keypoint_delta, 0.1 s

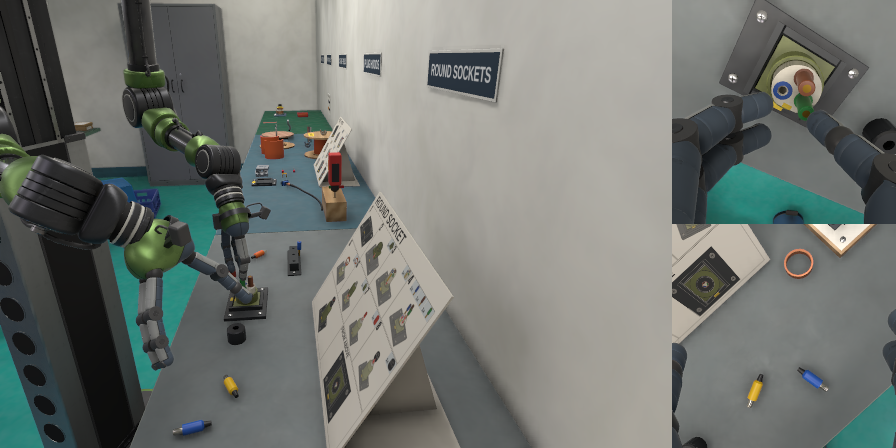R -177 331 476, 51 83 -25, -52 6 -85, 126, tips 0 -75 146, 12 74 147, -12 74 147. L -218 436 833, 0 100 0, 51 0 -86, 23, tips 0 24 149, 12 -16 146, -12 -15 146. Base. Camera 531, 0 37 93, 100 0 0

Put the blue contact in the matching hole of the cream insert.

R500500500500500500500501500 L500500500496499506503499494t500493497i500499500m500501500 B500500500
